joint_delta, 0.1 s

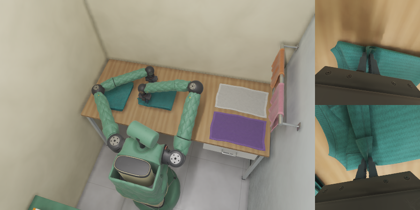R joints 118 8 -111 108 -67 69 91, 598 180 857, 0 -4 -100, -1 -100 4, 8. L joints 97 43 -92 99 96 -90 -123, 805 179 858, 0 -4 -100, 0 -100 4, 8. Torso joints 459. Base. Camera -493 -424 2698, 49 23 -84, 27 -96 -10

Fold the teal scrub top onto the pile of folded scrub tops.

R494505503504493483503512 L503498493501491489503512 B500500500
